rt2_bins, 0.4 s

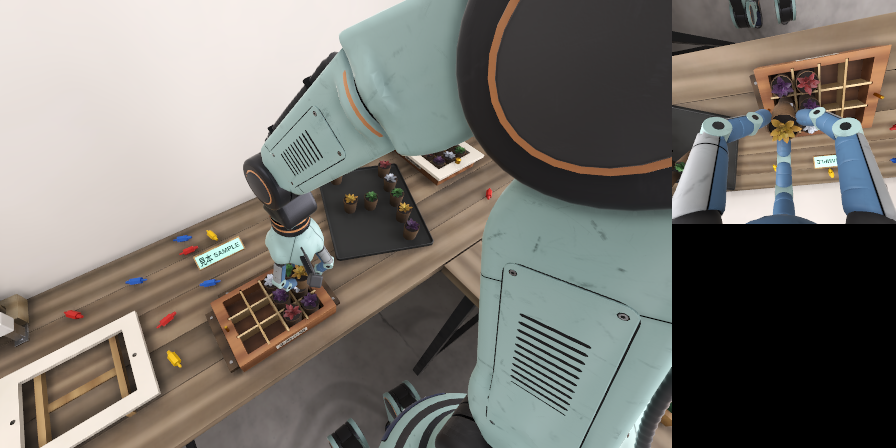R 336 69 130, 0 -1 -100, 60 80 -1, 32, tips 0 -25 146, 21 12 146, -20 11 146. Base. Camera 39 171 657, 53 -33 -78, -52 -85 0

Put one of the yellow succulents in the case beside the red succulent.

0 107 185 115 127 129 109 224 128 128 128 128 128 128 128 128 128 128 128 128
